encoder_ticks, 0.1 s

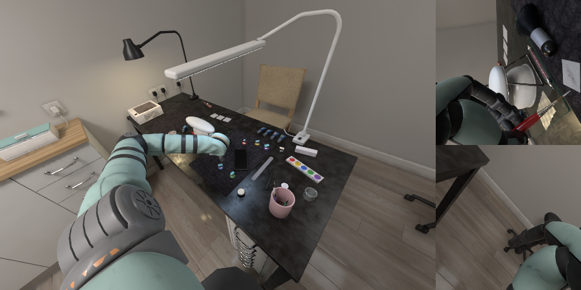R joints 25 15 1 134 68 -143 71, 446 -230 138, 0 0 -100, 100 0 0, 81, tips 13 -10 103, 18 89 104, 3 90 105. L joints 29 79 -39 109 53 -116 89, 439 551 103, -30 72 -63, -90 -42 -5, 5, tips 13 -29 105, 21 -45 106, 6 -48 106. Torso joints 207. Base. Head 46 35. Camera 143 65 585, 46 59 -67, 71 -69 -12
2328,2223,2062,3571,2816,420,2857,81,13,-10,103,18,89,104,3,90,105,2380,2946,1600,3284,2651,723,3055,5,13,-29,105,21,-45,106,6,-48,106,207,0,0,2048,2571,2448

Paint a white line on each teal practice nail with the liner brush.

2325,2225,2059,3569,2809,431,2850,81,13,-10,103,18,89,104,3,90,105,2407,2888,1608,3318,2762,559,3115,0,16,-39,102,19,-39,104,5,-45,104,209,0,0,2048,2571,2448
